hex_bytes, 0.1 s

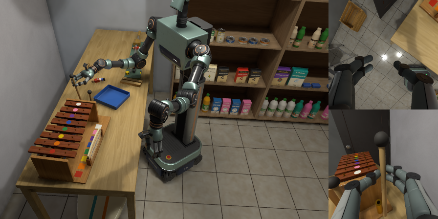R -516 1017 1325, -51 10 -85, -85 2 52, 8, tips 0 -13 145, 12 12 147, -12 12 147. L -8 954 751, -10 98 -19, -51 11 85, 46, tips 0 32 145, 12 -31 146, -12 -31 146. Base. Camera 1260, 4 67 74, 100 -5 0

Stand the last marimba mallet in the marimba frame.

81778F8767E58617F0FFF8008008008008008008008008008007FC803800800800A3A800800800800800800800800800800800800
